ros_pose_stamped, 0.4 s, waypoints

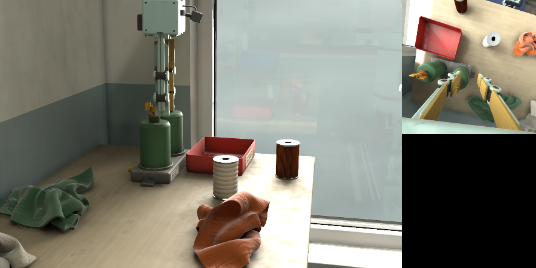R 280 739 199, -1 1 -100, -99 -11 0, 57. Base. Camera -934 375 436, 95 22 -24, 22 -98 0
pose: {position: {x: 0.2804, y: 0.7389, z: 0.1987}, orientation: {x: -0.746, y: 0.666, z: 0.006, w: 0.003}}
gripper: {position: 0.0573}
base: {forward: 0.0000, left: 0.0000, turn_left: 0.000}

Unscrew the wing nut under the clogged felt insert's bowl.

pose: {position: {x: 0.2994, y: 0.7865, z: 0.1988}, orientation: {x: -0.739, y: 0.674, z: 0.005, w: -0.002}}
gripper: {position: 0.0569}
base: {forward: -0.0001, left: -0.0001, turn_left: 0.000}
